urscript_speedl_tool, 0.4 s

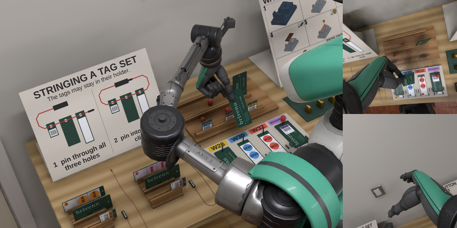R 186 671 1222, -92 34 21, 10 -31 94, 96, tips 15 -12 123, 21 106 124, 4 106 125, -13 107 122, -28 104 102. L 98 986 1101, 56 76 -32, 56 -64 -52, 0, tips 15 -41 124, 16 -52 126, 6 -44 65, -10 -42 58, -22 -41 52. Camera 1995, -5 69 73, 100 7 0

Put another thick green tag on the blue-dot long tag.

speedl(in_tool([0.000, 0.000, 0.000, 0.00, 0.00, 0.00]), a=5) # right
rq_move(0) # right
set_thumb([0.000, 0.000, 0.000]) # right
set_index([0.000, 0.000, 0.000]) # right
set_middle([0.000, 0.000, 0.000]) # right
set_ring([0.000, 0.000, 0.000]) # right
set_little([0.000, 0.000, 0.000]) # right
speedl(in_tool([-0.061, 0.010, 0.121, -0.46, -0.12, -0.43]), a=5) # left
rq_move(255) # left
set_thumb([0.000, 0.000, 0.000]) # left
set_index([0.000, 0.000, 0.000]) # left
set_middle([0.000, 0.000, 0.000]) # left
set_ring([0.000, 0.000, 0.000]) # left
set_little([0.000, 0.000, 0.000]) # left
